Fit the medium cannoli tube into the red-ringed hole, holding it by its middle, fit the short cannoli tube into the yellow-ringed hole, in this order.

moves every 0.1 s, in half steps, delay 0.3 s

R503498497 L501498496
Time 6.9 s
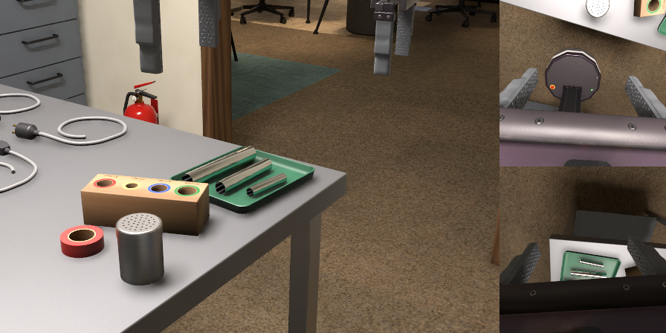C523 R549566488500600500459500409110e622479482 L482548425500600500541500591110e504472352

hold
R501498501499500501500
R501500507496500504500
R501502513494500506500
R503502520491502508500 L503500497
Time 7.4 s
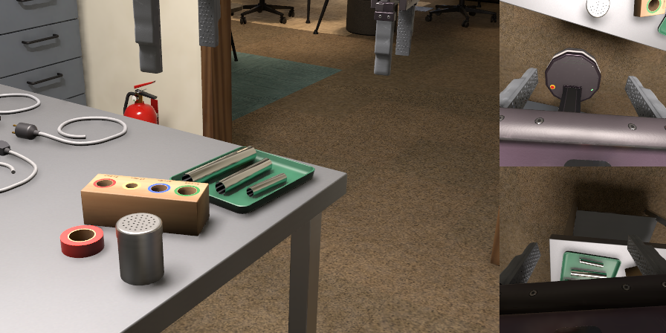C523 R549566488500600500459500409110e622479482 L481548425500600500541500591110e504472352

R503504525489502511500
R501510530487500513500
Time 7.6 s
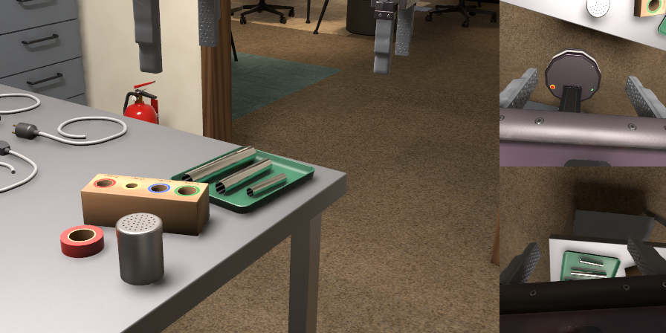C523 R549566489499600498459498409110e623480483 L481548425500600500541500591110e504472352

R503516531486498514500e515542513
R503522531483496517500e517554514
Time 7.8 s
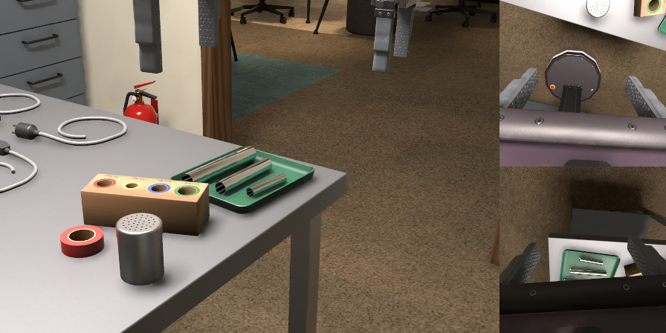C523 R549566491496600495459493409110e625483483 L481548425500600500541500591110e504472352

R500530531482494518500e513560516
R497538528482492521500e507564516
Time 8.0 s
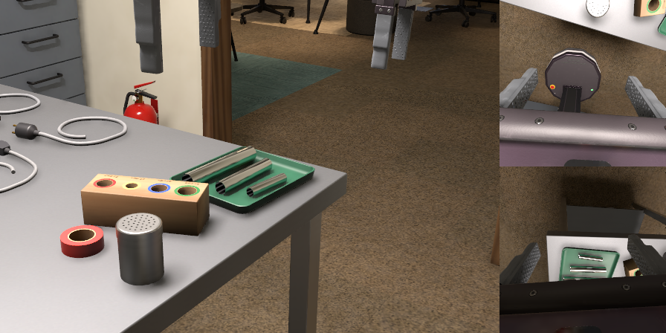C523 R549568495491599489459486410110e627486484 L482548425500600500541500591110e504472352

R491548523483488523500e500570517
R486554517483486523500e491578520
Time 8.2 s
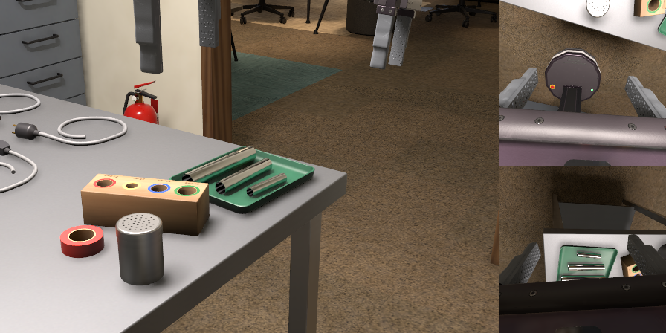C523 R549570499484597482462478410110e630492485 L482548425500600500541500591110e504472352

R480560508484482524500e480580520
R472564503487478524500
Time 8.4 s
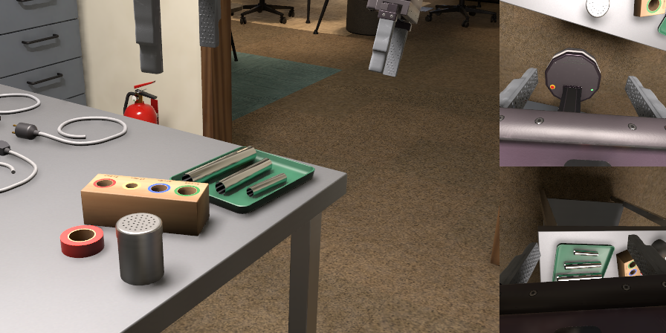C523 R549574503477594475467468411110e631499487 L482548425500600500541500591110e504472352

R465566496490476524500
R459566490494474523500e448562518
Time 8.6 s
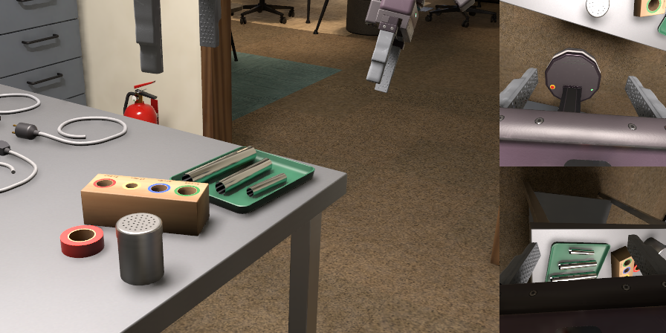C523 R547581505471590467475459412110e630507488 L482548425500600500541500591110e504472352

R452562486497470523500e435552514
R442554487501466524500e419544515
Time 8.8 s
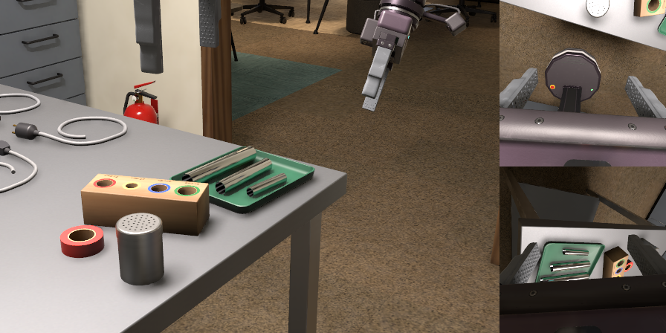C523 R544588506466585459487453413110e627515490 L482548425500600500541500591110e503472352

R442550487507466521500e418538511
R445538493511466520500e418524505
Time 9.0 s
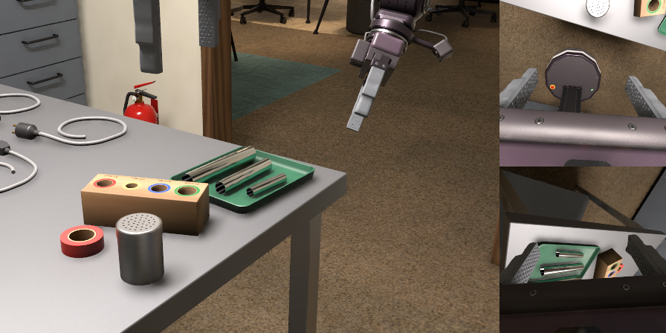C523 R539596505463580453499449414110e622521492 L481548425500600500541500591110e503472352

R448528496514464517500e412510502
R449514505520464517500e415500500
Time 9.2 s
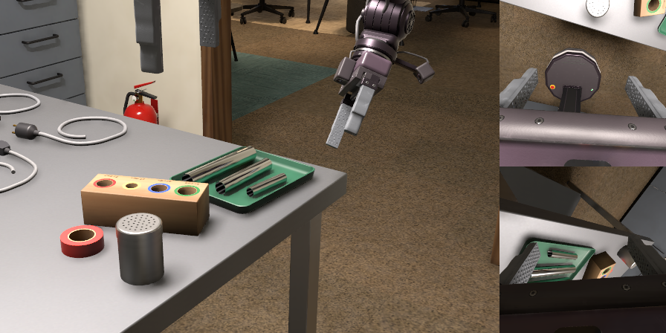C523 R533602504462576448515449415110e614526493 L482548425500600500541500591110e503472352

R450504512521466516500e417492495
R455494520523468514500e421484494
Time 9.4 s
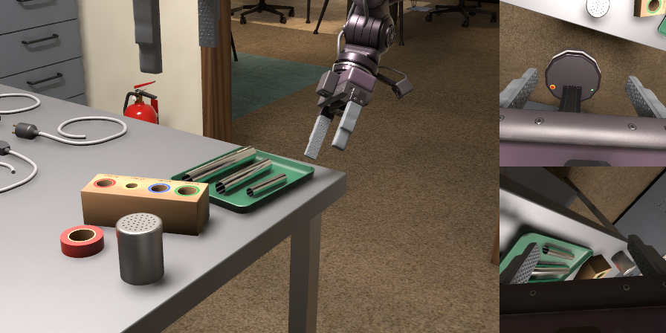C523 R526607503464575445531454417110e606529494 L481548425500600500541500591110e503472352

R457484525525470514500e431482493
R463476528525472511500e435476488
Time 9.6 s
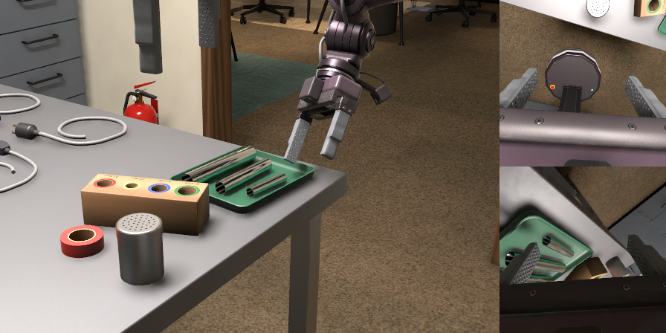C523 R520609504466577446545463419110e597529494 L481548425500600500541500591110e503472352

R467472530525476509500e439476490
R470468530523478509500e445474487
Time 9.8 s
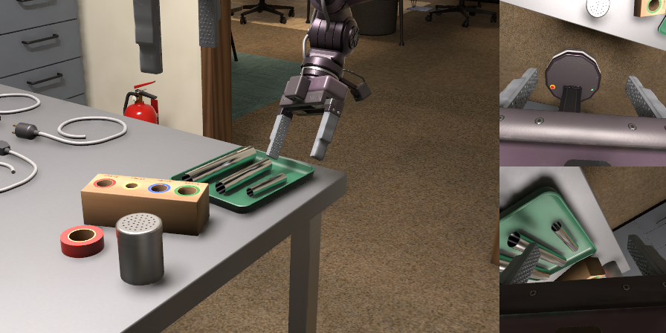C523 R515609507469579448557472423110e589527494 L481548425500600500541500591110e504472352

R476468527520482506500
R480468523517486506500
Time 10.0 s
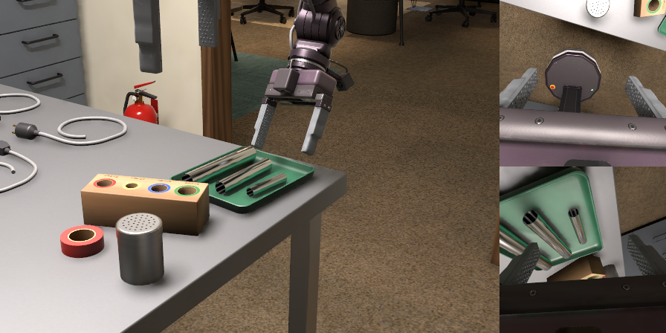C523 R510607511471583452567482428110e583524493 L481548425500600500541500591110e504472352

R487476515513490504500
R493484507508494503500
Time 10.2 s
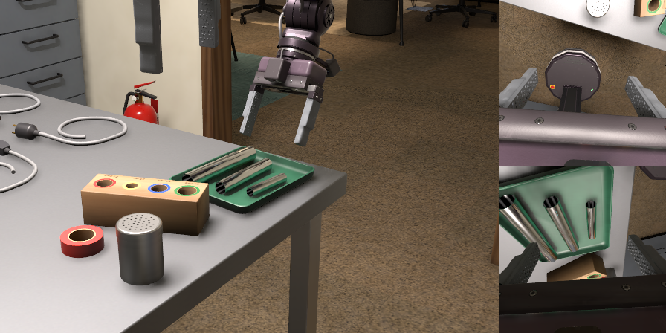C523 R507603514472586457573490433110e578521492 L482548425500600500541500591110e503472352

R499490501
hold
